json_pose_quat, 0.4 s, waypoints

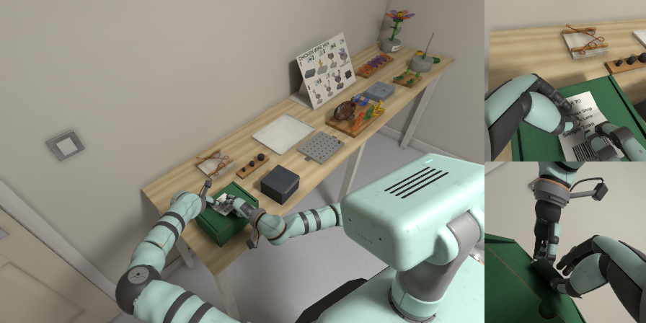R 581 113 917, 73 22 -65, 61 23 76, 15, tips 13 25 104, 18 52 106, 3 52 105. L 623 139 905, -13 -73 -67, -88 -24 42, 6, tips 13 -26 104, 13 -51 104, 5 -37 63. Base. Camera 36 284 1698, 65 -28 -71, -47 -88 -8
{"right": {"position": [0.581, 0.113, 0.917], "rotation": [0.258, 0.524, 0.741, 0.331], "gripper": 0.015, "thumb": [0.013, 0.025, 0.104], "index": [0.018, 0.052, 0.106], "middle": [0.003, 0.052, 0.105]}, "left": {"position": [0.623, 0.139, 0.905], "rotation": [0.373, 0.771, -0.492, 0.157], "gripper": 0.006, "thumb": [0.013, -0.026, 0.104], "index": [0.013, -0.051, 0.104], "middle": [0.005, -0.037, 0.063]}, "base": [0.000, 0.000, 0.000]}

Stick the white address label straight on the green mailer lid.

{"right": {"position": [0.558, 0.106, 0.918], "gripper": 0.014, "thumb": [0.012, 0.026, 0.104]}, "left": {"position": [0.623, 0.140, 0.902], "rotation": [0.372, 0.772, -0.492, 0.154], "gripper": 0.013, "index": [0.011, -0.064, 0.106]}}
